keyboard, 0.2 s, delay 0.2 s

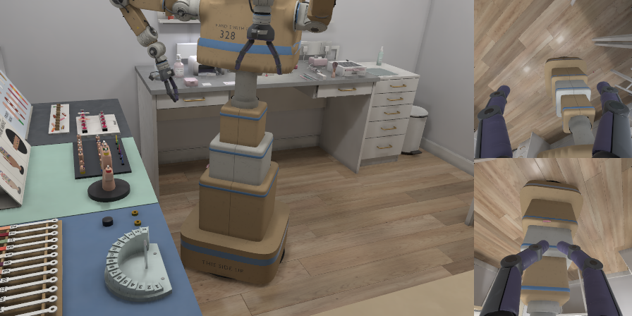R -266 603 1902, 36 93 -7, 20 0 98, 11, tips 0 -14 149, 0 14 149. L 90 325 1402, 0 100 0, -96 0 28, 126, tips 0 75 146, 0 -74 147. Base. Camera 1412, 2 43 90, 100 -5 0

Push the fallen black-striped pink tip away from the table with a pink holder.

R> z115 thumb 0 -3 -1
